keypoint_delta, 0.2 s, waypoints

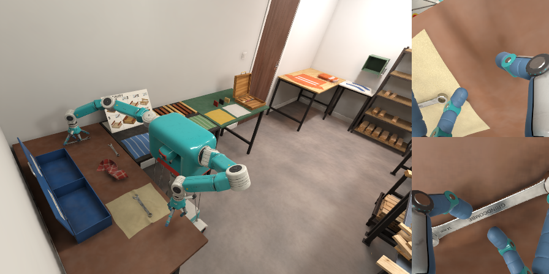R -828 1099 1355, 1 100 2, -85 0 53, 26, tips 0 -20 111, 94 0 111, 0 20 111, -97 0 108. L -4 1011 733, 0 100 0, 91 0 -42, 45, tips 0 29 123, 96 0 108, 0 -29 123, -96 0 108. Base. Camera 1116, 9 56 82, 99 -15 0

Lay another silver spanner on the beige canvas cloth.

R500513500503500498496500503t500500500i502500498m500500500r500500500 L500500500504500499496500502i501500500m500500500r499500500
